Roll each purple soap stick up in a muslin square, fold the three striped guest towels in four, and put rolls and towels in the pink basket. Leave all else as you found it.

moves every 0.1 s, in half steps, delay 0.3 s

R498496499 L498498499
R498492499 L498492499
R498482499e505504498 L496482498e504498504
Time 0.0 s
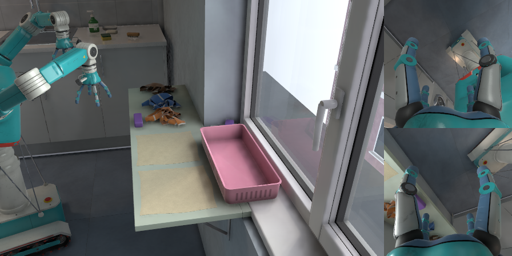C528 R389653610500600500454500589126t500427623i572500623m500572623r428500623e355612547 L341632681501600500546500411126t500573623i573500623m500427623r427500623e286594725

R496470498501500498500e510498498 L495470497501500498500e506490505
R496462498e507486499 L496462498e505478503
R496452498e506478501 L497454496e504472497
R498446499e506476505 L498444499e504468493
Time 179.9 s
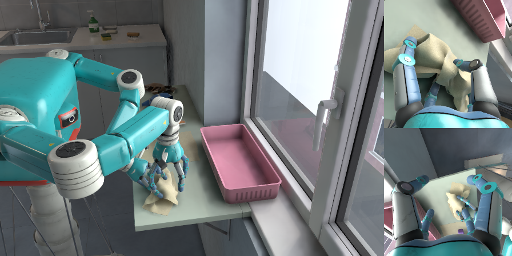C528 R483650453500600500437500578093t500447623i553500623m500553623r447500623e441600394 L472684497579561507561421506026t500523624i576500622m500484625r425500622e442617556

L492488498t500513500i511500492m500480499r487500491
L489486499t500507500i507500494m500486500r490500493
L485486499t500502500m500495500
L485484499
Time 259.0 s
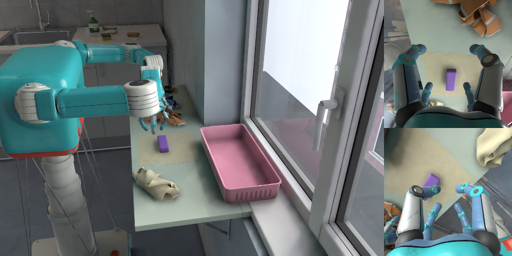C528 R461660549500600500400500496042t500472623i528500623m500528623r472500624e463597477 L459664599500600500557500582098t500557624i555500624m500446623r445500623e426618663

R486510493500496500500 L482504487500516500500t500492500i489500500m500512500r512500500
R486510493500496500500 L482504487500516500500t500492500i488500500m500512500r512500500
R486508493500496500500 L484504487498518499500t500492500i488500500m500512500r512500500
R484508492500496500500 L484504487498518499500t500491500i488500500m500505500r511500500
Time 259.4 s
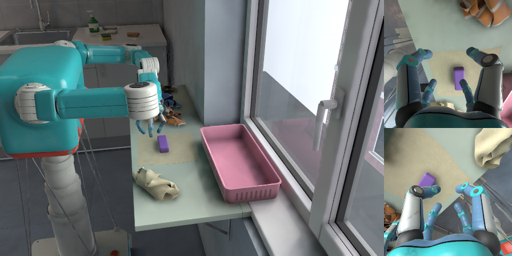C528 R459662548500600500400500493042t500472623i528500623m500528623r472500624e463599476 L455665596500600500568500573077t500549624i543500624m500459623r458500623e426619662

R486508493500496500500 L482504487500518500500t500489500i494500500m500505500r506500500
R487508491500494500500 L482504487500518500500t500488500i495500500m500504500r504500500
R487508491 L484504487500518500500t500497499i495500499m500505499r504500499
R486508493500496500500 L482504487500518500500t500491497i484500495m500516495r515500495
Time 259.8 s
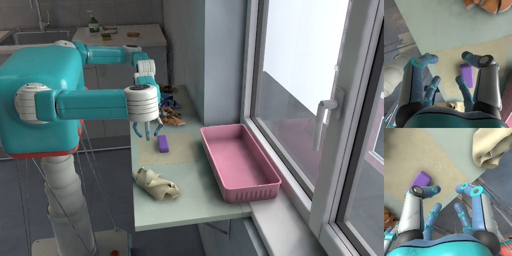C528 R456665546500600500401500490042t500472623i528500623m500528623r472500624e463600475 L452667593500600500577500563057t500539624i530500624m500468623r470500623e426620661

R486508493500496500500 L482504487500518500500t500497499i497500499m500503499r503500499
R486510493500496500500 L483504489500518500500t500488497i488500495m500512496r512500496
R486512493500496500500 L483508489500518500500t500500501i507500502m500493502r493500502
R486518493500496500500 L483514489500518500500t500500501i507500502
